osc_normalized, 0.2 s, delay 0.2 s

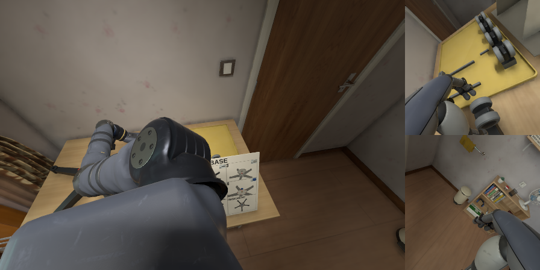R 463 -311 532, 0 0 -100, 100 0 0, 96, tips 15 -12 123, 21 106 124, 4 106 125, -13 107 122, -28 104 102. L -85 639 96, -2 -4 -100, -100 -2 2, 62, tips 14 -7 124, 23 -85 125, 6 -85 126, -10 -41 64, -22 -39 57. Base. Head 72 48. Camera 75 76 770, 21 63 -74, 95 -32 0

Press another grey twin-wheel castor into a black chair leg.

[0.000, 0.000, 0.000, 0.000, 0.000, 0.000, -1.00, 0.000, 0.000, 0.000, 0.000, 0.000, 0.000, 0.000, 0.000, 0.000, 0.000, 0.000, 0.000, 0.000, 0.000, 0.000, 0.306, -0.127, 0.045, -0.001, -0.010, -0.326, -0.31, 0.000, 0.000, 0.000, 0.000, 0.000, 0.000, 0.000, 0.000, 0.000, 0.000, 0.000, 0.000, -0.002, 0.001, 0.009, 0.000, 0.000, 0.000, 0.000, 0.000]
